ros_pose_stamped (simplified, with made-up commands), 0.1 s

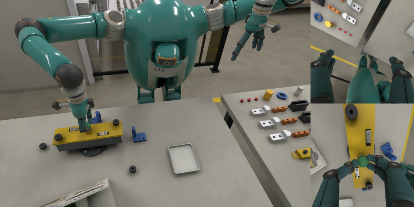R 419 -380 973, -6 -3 -100, -100 1 6, 18, tips 0 -17 144, 12 18 146, -12 18 146. L 300 270 1152, 1 0 -100, 42 -91 1, 126, tips 0 75 145, 12 -74 147, -12 -74 147. Base. Camera 918 -227 1548, -70 15 -70, 19 98 2
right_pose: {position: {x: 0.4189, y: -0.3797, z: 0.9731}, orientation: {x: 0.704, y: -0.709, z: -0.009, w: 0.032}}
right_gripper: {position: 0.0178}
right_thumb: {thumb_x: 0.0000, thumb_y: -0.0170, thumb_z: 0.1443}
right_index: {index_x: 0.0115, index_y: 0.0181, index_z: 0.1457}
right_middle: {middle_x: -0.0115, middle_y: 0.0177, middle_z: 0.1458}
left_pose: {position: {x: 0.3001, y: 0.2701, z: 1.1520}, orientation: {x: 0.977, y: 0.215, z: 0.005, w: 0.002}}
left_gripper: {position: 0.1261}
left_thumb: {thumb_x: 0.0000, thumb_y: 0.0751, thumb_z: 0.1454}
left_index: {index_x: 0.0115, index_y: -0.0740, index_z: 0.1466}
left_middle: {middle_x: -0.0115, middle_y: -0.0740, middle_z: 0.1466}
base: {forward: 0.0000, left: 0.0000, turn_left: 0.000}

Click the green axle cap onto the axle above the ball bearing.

right_pose: {position: {x: 0.4205, y: -0.3800, z: 0.9711}, orientation: {x: 0.705, y: -0.709, z: -0.012, w: 0.028}}
right_gripper: {position: 0.0029}
right_thumb: {thumb_x: 0.0000, thumb_y: 0.0064, thumb_z: 0.1327}
right_index: {index_x: 0.0115, index_y: -0.0009, index_z: 0.1379}
right_middle: {middle_x: -0.0115, middle_y: -0.0013, middle_z: 0.1381}
left_pose: {position: {x: 0.2999, y: 0.2703, z: 1.1519}, orientation: {x: 0.977, y: 0.215, z: 0.005, w: 0.002}}
base: {forward: 0.0000, left: -0.0001, turn_left: 0.000}
